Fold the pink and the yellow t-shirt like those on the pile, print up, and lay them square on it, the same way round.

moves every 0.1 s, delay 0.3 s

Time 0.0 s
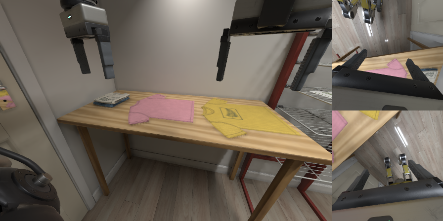C526 R540516306500600500581500441110e552479237 L453515327500600500419500559110e407485278 E536526

hold
R500498500 L500498500
R500493500e500493500 L500493500e500493500
R500486500e500484500 L500486500e500485500
R500480500e500480500 L500480500e500480500
R500475500e499480501 L500475500e502478500
R500475500e499480501 L500475500e502478500
R500479500e500480500 L500478500e500479500
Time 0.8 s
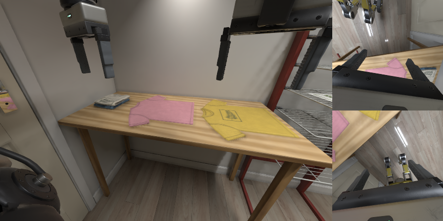C526 R540515306500600500581500441110e552479237 L453515327500600500419500559110e407484278 E536526

R500481500e501480500 L500481500e500480500
R500481500e501480500 L500481500e499480500
R500479500e500480500 L500479500e500480500
R500480500e500480500 L500480500e500480500
R500480500e500480500 L500481500e500480500
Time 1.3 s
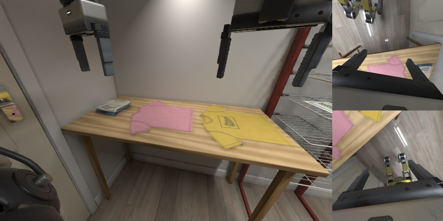C526 R540514306500600500581500441110e552480238 L453514327500600500419500559110e408485278 E536526

R500480500e500480500 L500481500e500480500
R500480500e500480500 L500480500e500480500
R500483500e500479499 L500482500e499481500
R500489500e501481498 L500488500e497484500
hold
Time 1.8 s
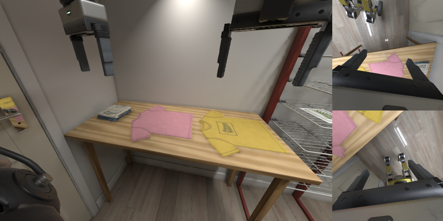C526 R540514306500600500581500441110e552480238 L453514327500600500419500559110e408485278 E536526

hold
hold
hold
hold
E497502
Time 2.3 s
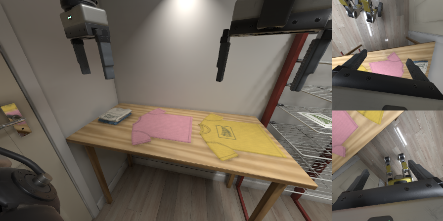C526 R540516306500600500581500441110e552479237 L453515327500600500419500559110e407485278 E536526

E479516
E449540
E416566
E394583
E391585
E408572
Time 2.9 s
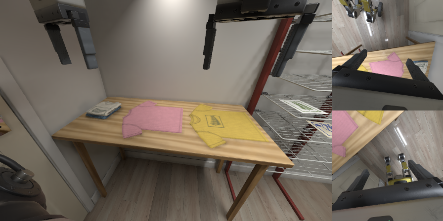C532 R530513311500600500587500451110e550476244 L441513322500600500413500549110e401482267 E529532

E441546
hold
hold
hold
hold
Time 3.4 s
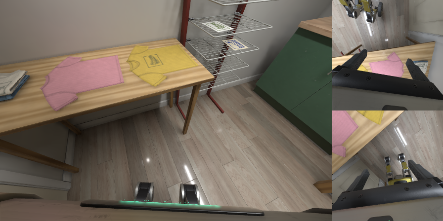C554 R487505320500600500600500497110e536468270 L403504289500600500400500503110e393474221 E501553

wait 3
B501500505
B503500513
B505500523
B507500533
R499500500 L499500499 B510500543
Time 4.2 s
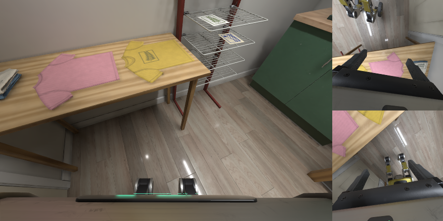C555 R485505320500600500600500499110e535467271 L402504287500600500400500501110e393473220 E500554

B512501552
B513501559
B514501565
B515501570
B516501574
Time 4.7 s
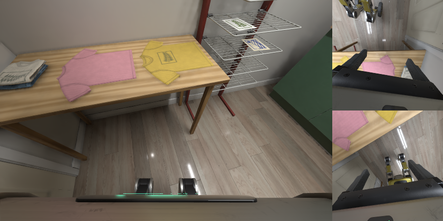C555 R485505320500600500600500499110e536468269 L402504286500600500400500501110e393474221 E500554

R499500500 B517501577
L500500499 B518501579
B518501579
B517501578
B516502575
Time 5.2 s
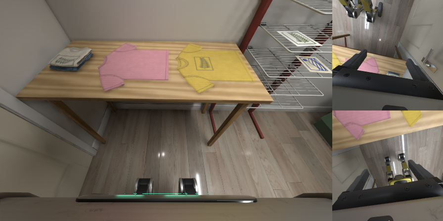C555 R485504320500600500600500499110e536468269 L402504286500600500400500501110e393474221 E500554

B515502571
B515501566
B513500560
B512500553
L500500500 B510500545
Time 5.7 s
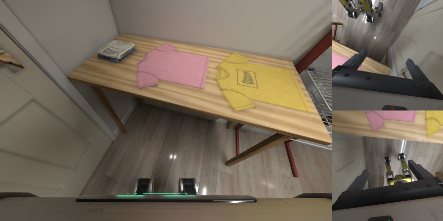C555 R484505320500600500600500499110e536468269 L402504286500600500400500501110e393474221 E500554

L500500501 B508501536
R501500500 B505501526
R501500500 B503500516
R502499500 L501500500 B502499506
B505500494
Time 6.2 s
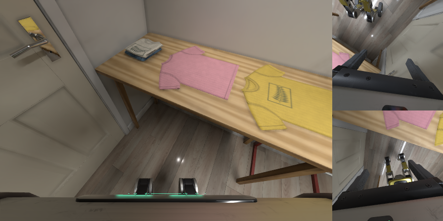C555 R485505320500600500600500499110e535468270 L402504287500600500400500501110e393474220 E500554

B513500480
B522499466
L501500503 B531499454
R502501502 L502500503 B537498444
B542498436
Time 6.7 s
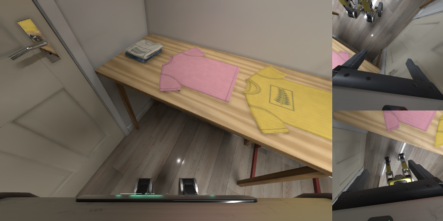C554 R485504320500600500600500499110e535467271 L402504287500600501400500501110e394474217 E500554

B546497430
B548497427
B547497428
B545497431
B541497437
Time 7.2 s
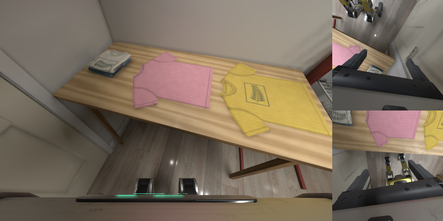C555 R485504320500600500600500499110e534467269 L403504287500600500400500501110e394473214 E500554

B536498445
B529499456
B520499468
B511499482
R499499498 L499499497
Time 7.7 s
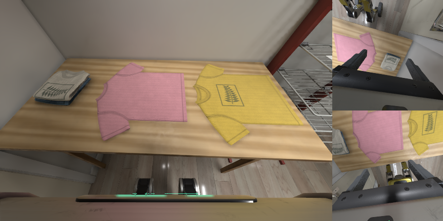C555 R485505320500600500600500499110e534467270 L402504287500600500400500501110e394473216 E500554

hold
hold
hold
hold
R500499500 L500498500
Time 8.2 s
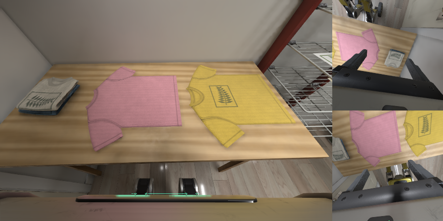C554 R485504320500600500600500499110e535468271 L402504287500600500400500501110e394473220 E500554

R500493500e500493500 L500493500e500493500
R500484500e500484500 L500485500e500484500
R500478500e500479500 L500478500e500479500
R500476500e499480501 L500475500e501478501
R500476500e498481501 L500476500e501478501
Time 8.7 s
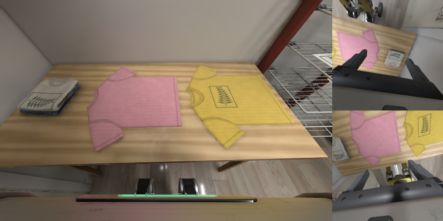C555 R485504320500600500600500499110e535469271 L402504287500600500400500501110e394474219 E500554

R500480500e500480500 L500480500e500480500
R500487500e502479499 L500488500e498483498
L500496500
hold
R500501500
